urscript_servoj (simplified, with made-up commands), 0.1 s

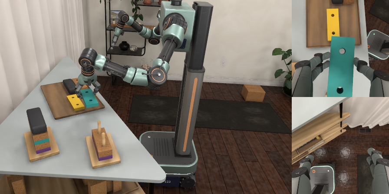R joints 9 40 127 42 -107 114, 469 -337 968, 34 0 -94, 1 -100 0, 126, tips 0 -75 146, 12 74 147, -12 74 147. L joints 22 49 89 67 -102 29, 513 430 946, 14 -31 -94, -91 -41 0, 51, tips 0 38 145, 12 -30 146, -12 -31 146. Torso joints 708. Base. Camera 251 1523 1546, -3 -87 -48, -100 0 5
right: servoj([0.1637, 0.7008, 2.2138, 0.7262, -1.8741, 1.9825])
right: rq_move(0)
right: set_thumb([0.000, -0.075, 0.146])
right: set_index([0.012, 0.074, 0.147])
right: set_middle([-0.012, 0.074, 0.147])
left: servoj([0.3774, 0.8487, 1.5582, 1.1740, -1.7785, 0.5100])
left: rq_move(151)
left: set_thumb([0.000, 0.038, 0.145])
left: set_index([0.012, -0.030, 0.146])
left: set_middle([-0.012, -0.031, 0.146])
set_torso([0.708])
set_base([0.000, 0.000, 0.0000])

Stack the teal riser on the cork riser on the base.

right: servoj([0.1637, 0.7001, 2.2137, 0.7252, -1.8747, 1.9820])
left: servoj([0.3516, 0.9898, 1.4880, 1.3000, -1.7488, 0.4074])
left: rq_move(181)
left: set_thumb([0.000, 0.004, 0.134])
left: set_index([0.012, -0.005, 0.138])
left: set_middle([-0.012, -0.006, 0.138])
set_base([0.000, 0.000, 0.0001])
